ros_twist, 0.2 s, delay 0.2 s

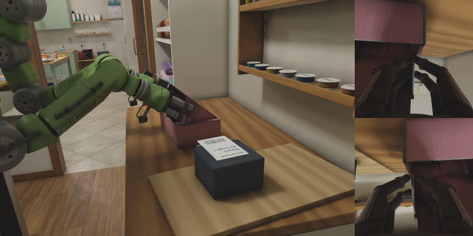R 522 -99 951, 85 -2 -53, 4 100 3, 9, tips 19 -14 146, 18 10 145, -18 12 146, -18 -11 146. L 527 104 952, 85 -1 -53, 0 100 -3, 0, tips 19 5 146, 18 -7 146, -18 -7 146, -18 6 146. Base. Camera 257 -815 1193, 28 90 -32, 95 -32 -6

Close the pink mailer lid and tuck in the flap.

right_twist: {linear: {x: -0.117, y: 0.003, z: 0.052}, angular: {x: 0.00, y: 0.00, z: 0.00}}
right_gripper: {position: 0.025}
right_thumb: {thumb_x: 0.000, thumb_y: -0.032, thumb_z: 0.003}
right_index: {index_x: 0.000, index_y: 0.036, index_z: 0.003}
right_middle: {middle_x: 0.000, middle_y: 0.033, middle_z: 0.000}
right_ring: {ring_x: 0.000, ring_y: -0.035, ring_z: 0.001}
left_twist: {linear: {x: 0.003, y: 0.001, z: -0.001}, angular: {x: 0.00, y: 0.00, z: 0.00}}
left_gripper: {position: 0.000}
left_thumb: {thumb_x: 0.000, thumb_y: 0.000, thumb_z: 0.000}
left_index: {index_x: 0.000, index_y: 0.000, index_z: 0.000}
left_middle: {middle_x: 0.000, middle_y: 0.000, middle_z: 0.000}
left_ring: {ring_x: 0.000, ring_y: 0.000, ring_z: 0.000}
cmd_vel: {linear: {x: 0.000, y: 0.000}, angular: {z: 0.00}}
